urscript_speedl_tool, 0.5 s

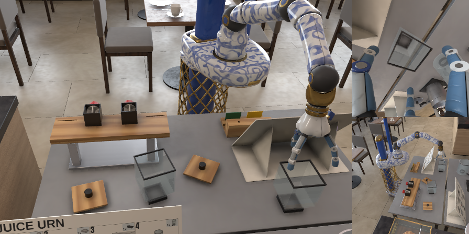R 421 669 671, 3 98 -21, 13 -21 -97, 142, tips 0 -80 147, 69 40 147, -69 40 146. Base. Camera 891, 2 62 79, 100 -3 0

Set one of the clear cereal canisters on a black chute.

speedl(in_tool([0.003, -0.004, 0.023, 0.01, 0.00, -0.01]), a=5)
rq_move(0)
set_thumb([0.000, 0.000, 0.000])
set_index([0.000, 0.000, 0.000])
set_middle([0.000, 0.000, 0.000])
set_base([0.000, 0.000, 0.000])
